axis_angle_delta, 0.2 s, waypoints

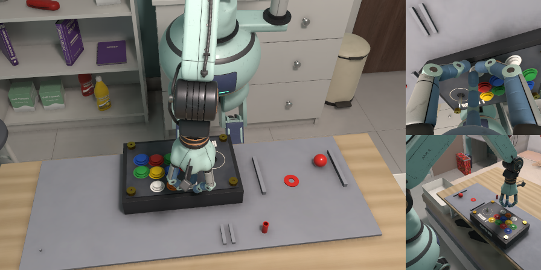R 495 -78 875, -3 -4 -100, -67 -74 5, 9, tips 0 -14 144, 10 6 142, -10 6 142. Base. Camera 1059 -87 1583, -71 4 -70, 5 100 1

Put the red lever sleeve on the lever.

position: 2.4 5.4 -1.0; rotation: 0.67 -0.74 0.00 1.4; gripper: 2.4; thumb: 0.0 -0.7 0.3; index: 0.8 0.4 0.4; middle: -0.7 0.4 0.4
